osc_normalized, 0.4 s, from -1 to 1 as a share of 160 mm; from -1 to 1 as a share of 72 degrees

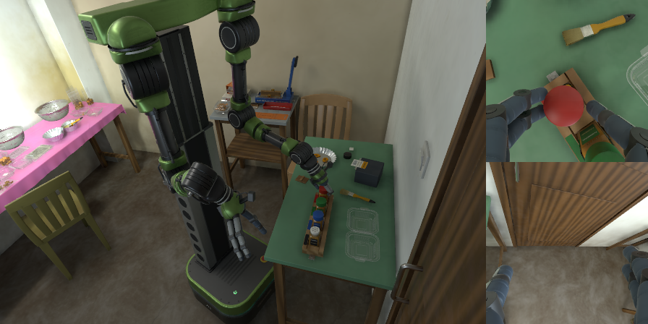R 525 -300 389, 69 -13 -72, 27 -87 41, 126, tips 0 -75 146, 12 74 147, -12 74 147. L 450 263 108, 6 38 -92, 95 -32 -7, 45, tips 0 32 145, 12 -31 147, -12 -31 147. Base. Camera 918 -687 1091, -57 56 -61, 76 64 -11

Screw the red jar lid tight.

[0.000, 0.000, 0.000, 0.000, 0.000, 0.000, -1.00, 0.000, 0.000, 0.000, 0.000, 0.000, 0.000, 0.000, 0.000, 0.000, -0.007, 0.005, 0.004, -0.005, -0.004, -0.007, 0.41, 0.000, -0.031, 0.000, 0.000, 0.031, -0.004, 0.000, 0.029, 0.000, 0.000, 0.000, 0.000]
